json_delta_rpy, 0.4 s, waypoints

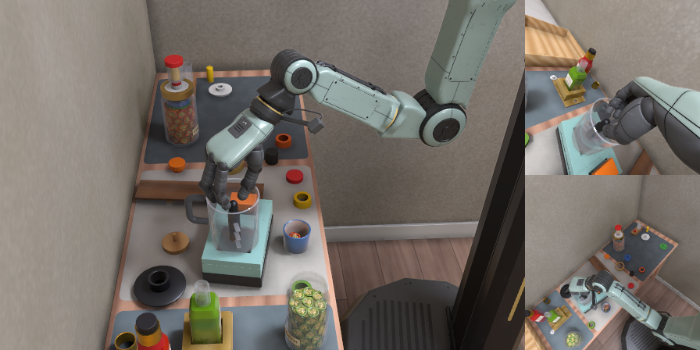R 514 238 191, 9 7 -99, 76 64 12, 23, tips 20 36 149, 31 78 150, 8 78 149, -14 50 75. Base. Camera 337 1094 967, 11 -76 -64, -99 -13 -1

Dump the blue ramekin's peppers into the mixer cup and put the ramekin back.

{"arm": {"position": {"x": 0.2, "y": 0.1, "z": 30.8}, "rotation": {"roll": -0.3, "pitch": 0.4, "yaw": 0.5}, "grip": 0.19, "thumb": {"thumb_x": 0.1, "thumb_y": -0.4, "thumb_z": 0.2}, "index": {"index_x": 0.0, "index_y": -0.2, "index_z": 0.0}, "middle": {"middle_x": 0.0, "middle_y": -0.6, "middle_z": 0.8}, "ring": {"ring_x": 0.0, "ring_y": -2.3, "ring_z": 5.0}}, "base": {"forward": 0.3, "left": 0.0, "turn_left": -0.1}}
